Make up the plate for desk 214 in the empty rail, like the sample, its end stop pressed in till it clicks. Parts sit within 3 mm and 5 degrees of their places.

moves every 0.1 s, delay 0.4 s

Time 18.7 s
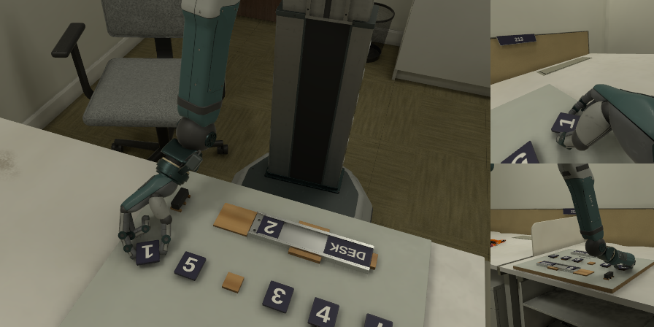C545 R454661360512565425401501485025t515518624i515570625m506545564e495547432

R500501500500500500500t500499500i500501500m500500499
Rt500497500i500503500
R500500500502499501500t500495500i501505500
R500497499506496502500t499489500i500514500m500499505
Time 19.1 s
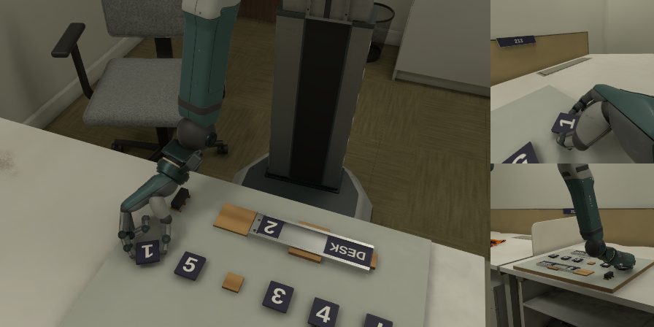C545 R454661360511565425401500485025t515518624i515570625m506545565e495547432

R499494498512493503500t499489500i500513500m500499507
R499491495521487506500t500494500i500507500m500499507
R499489494528480509500t501501500i500501500m500500505
R500490493530474512500t501504500m500500503
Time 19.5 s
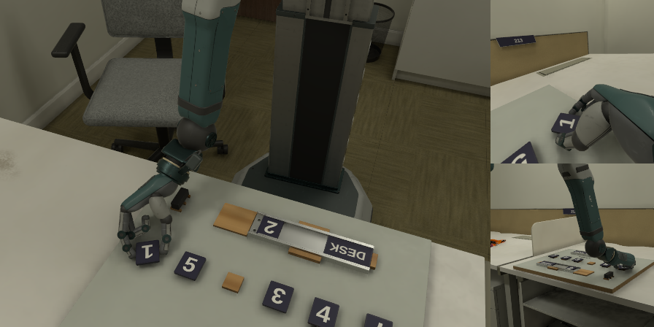C545 R454661361512567426401500484030t516514625i516575626m506544564e495545432

R501492494529469514500t500503500m500500502
R502495494526466517500
R503498495522464519500
R504500496518463521500
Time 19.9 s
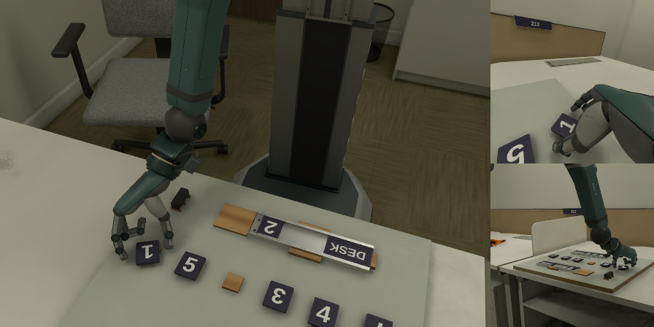C545 R454658360517588455407498462041t515507625i515584626m506543572e494535430

R505500497515463522500
R506502498512464525500
R506504499509465527500
R506508501505468529500
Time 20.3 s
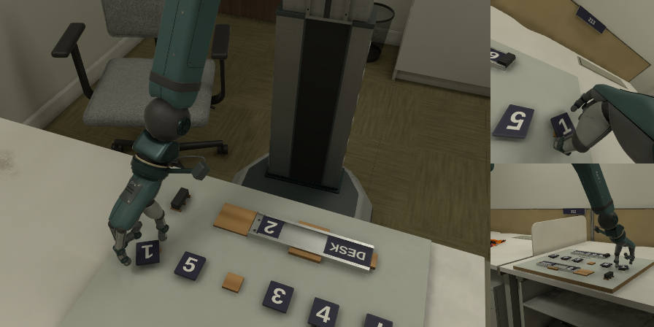C545 R454657359503600495438498421039t515509625i515584626m506543574e496533428

R506509501502472528500
R504509502501479523500
R503507502500487516500
R501503501500494508500
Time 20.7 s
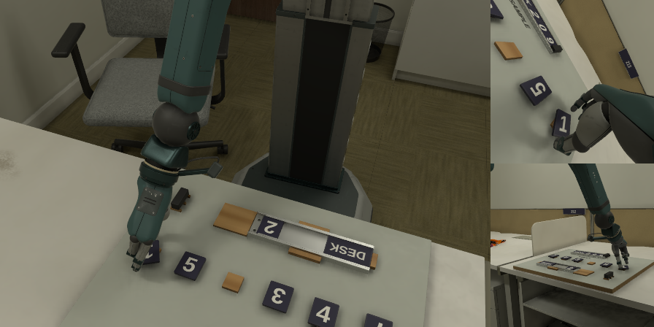C545 R455658359465594503487499401039t515509625i515584626m506543574e499534426

hold
R500500500
Rt500504500i500495500m500500499
Rt500505500m500500501
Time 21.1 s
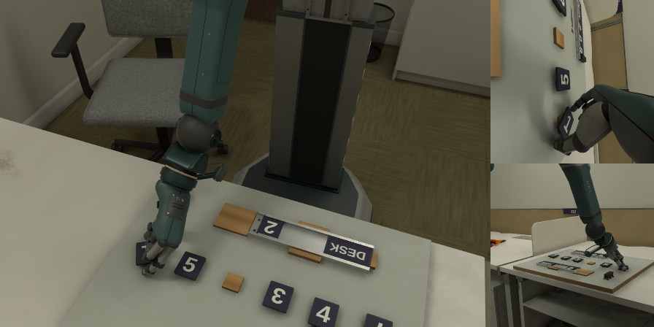C545 R455661359440579491514500401039t515510625i515584626m506543574e500538426

Rt500511500i500488500
Rt500510500i500488500
Rt500509500i500494500
Rt500500499i500497499m500500499
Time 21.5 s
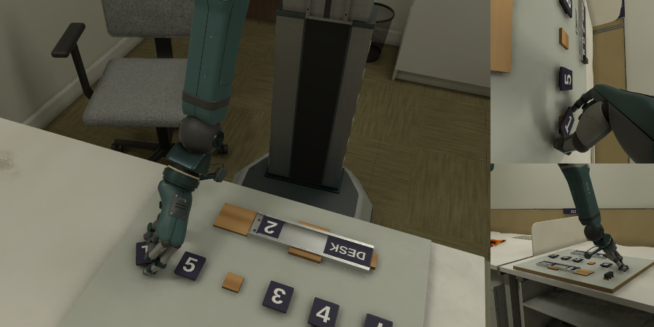C545 R455661359439579491515500401035t515512625i515581626m506543574e500538426

Rt501504499i501493499m500500497
hold
Rt501508499i501492499m500500497
Rm500500497
Rm500500497
Rm500500497
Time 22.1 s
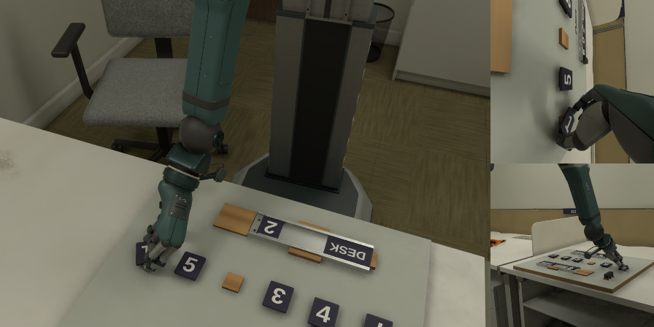C545 R455661359439579491515500401027t515516624i515574626m506543571e500538426

R500499500
R501495500m500500497
R503490501
R510486505500501497500
R519485510499503494500m500501498
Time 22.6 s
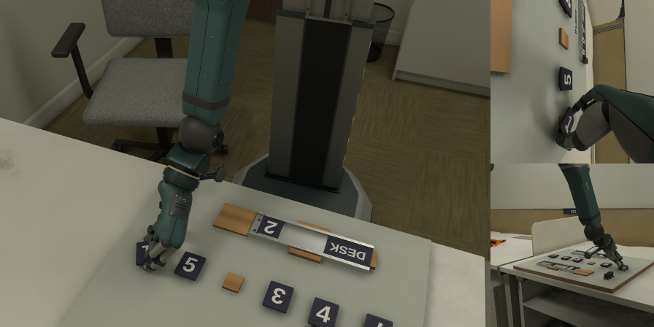C545 R455661359439579491515500401027t515517624i515574626m506543568e500538426

R531488516499506489500
R540493520500508485500
R546496523501509483500
R547498524501510483500
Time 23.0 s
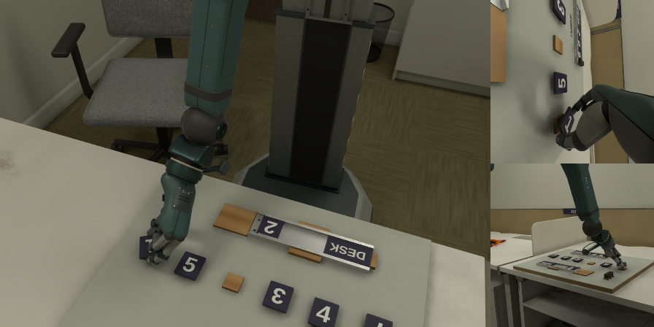C545 R460655361443581492513499401027t515517624i515574626m506544565e501530424

R546499523501510484500
R542502521501508486500
R533507516501506490500
R522511510501504493500
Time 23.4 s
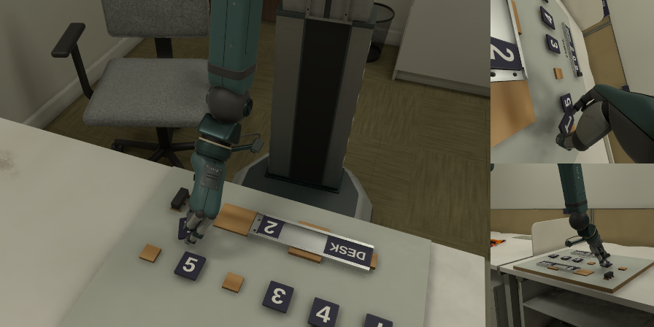C545 R479654371462593498499497400028t515517624i515574626m506544564e506519422

R512512505500506493500
R505510502499508492500
R501506500498512490500
R500502500498515489500
